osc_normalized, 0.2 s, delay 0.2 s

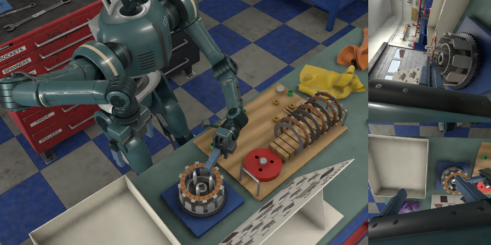R 360 -389 1187, 0 0 -100, 0 100 0, 110. L 479 -211 981, 10 -99 -14, -2 14 -99, 2. Base. Camera 902 -828 2032, -43 51 -74, 81 59 -6

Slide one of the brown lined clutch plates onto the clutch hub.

[0.000, 0.000, 0.000, 0.000, 0.000, 0.000, -1.00, -0.003, 0.005, -0.040, 0.000, 0.001, 0.012, 0.68, 0.000, 0.000, 0.000]
